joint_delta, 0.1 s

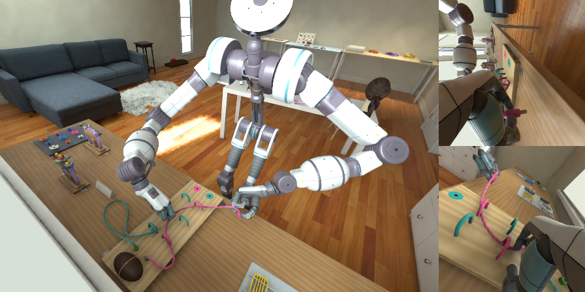R joints 61 30 -50 86 78 -72 -54, 690 -56 34, -1 0 -100, 1 100 0, 18, tips 24 34 133, 25 90 135, 9 54 93. L joints 10 66 -33 128 16 -14 -36, 507 221 57, 82 0 -57, -1 100 -1, 3, tips 24 -40 133, 27 -72 136, 9 -55 82. Torso joints 500. Base. Camera 1014 422 813, -69 -43 -59, -57 82 5

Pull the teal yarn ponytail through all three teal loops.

R518484502461506492482497t500500500i501493501m500500500 L500500499500500500500497t501496498i500503499m500500500 B500500500
